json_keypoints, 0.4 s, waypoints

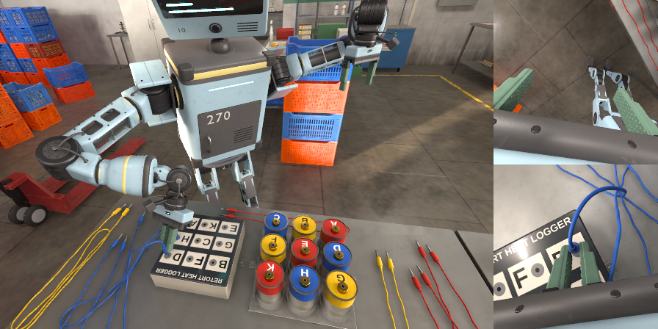R 390 -360 107, 33 -45 -83, -80 -60 1, 12. L 328 376 438, 1 0 -100, 0 -100 0, 110. Base. Camera 904 -326 710, -74 35 -58, 45 89 -4
{"right": {"points": [351.0, -306.4, 206.9, 403.3, -350.7, 107.1, 377.3, -370.2, 107.4]}, "left": {"points": [327.2, 377.0, 558.5, 327.8, 311.5, 438.8, 327.9, 441.5, 438.2]}, "base": [0.0, 0.0, 0.000]}

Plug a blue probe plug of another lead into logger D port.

{"right": {"points": [351.2, -307.8, 195.3, 398.2, -355.3, 95.1, 381.9, -367.5, 95.3]}, "left": {"points": [327.5, 376.7, 558.7, 328.1, 311.2, 439.0, 328.2, 441.2, 438.4]}, "base": [-0.2, 0.0, 0.000]}
